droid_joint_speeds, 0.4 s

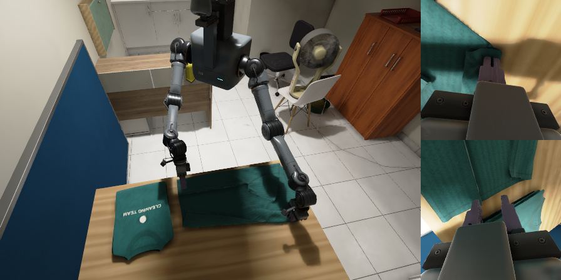R joints 46 -15 -33 48 -33 -59 -60, 641 151 878, 38 32 -87, 65 57 50, 36. L joints 39 35 33 32 -6 -80 91, 488 714 802, 4 4 -100, 75 66 5, 3. Torso joints 435. Base. Camera 1042 537 1838, -58 -33 -75, -50 87 1

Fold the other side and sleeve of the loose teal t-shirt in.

[0.00, 0.00, 0.00, 0.00, 0.00, 0.00, 0.00, 0.62, -0.05, -0.03, 0.06, 0.09, -0.03, -0.04, -0.01, 1.00, 0.000, 0.000, 0.000, 0.000]
